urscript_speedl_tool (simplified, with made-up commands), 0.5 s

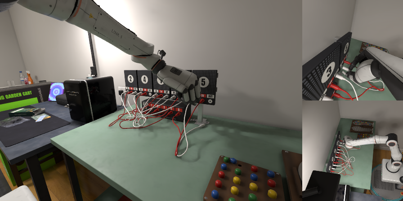R 158 193 604, 28 92 28, 81 -7 -59, 0, tips 30 55 177, 30 82 178, 8 62 105, -14 57 94, -30 55 84. Base. Camera 1097, -2 28 96, 100 6 0

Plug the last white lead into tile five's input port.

speedl(in_tool([0.000, 0.000, -0.004, 0.00, 0.00, 0.00]), a=5)
rq_move(255)
set_thumb([0.000, 0.000, 0.000])
set_index([0.000, 0.002, 0.003])
set_middle([0.000, 0.000, 0.000])
set_ring([0.000, 0.000, 0.000])
set_little([0.000, 0.000, 0.000])
set_base([0.000, 0.000, 0.000])
